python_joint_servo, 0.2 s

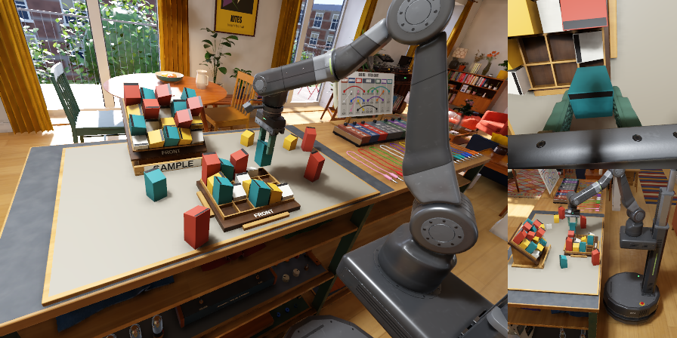R joints -26 36 79 0 65 -64, 554 171 145, 0 0 -100, 100 1 0, 44. Torso joints 488. Base. Camera -74 625 515, 71 -48 -51, -48 -87 14
arm.servo_j([-0.459, 0.625, 1.381, -0.001, 1.134, -1.119])
arm.gripper.move(0.044)
torso.move(0.488)
base.move(0.000, 0.000, 0.000)

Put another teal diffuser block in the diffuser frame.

arm.servo_j([-0.459, 0.651, 1.400, -0.001, 1.088, -1.119])
arm.gripper.move(0.033)
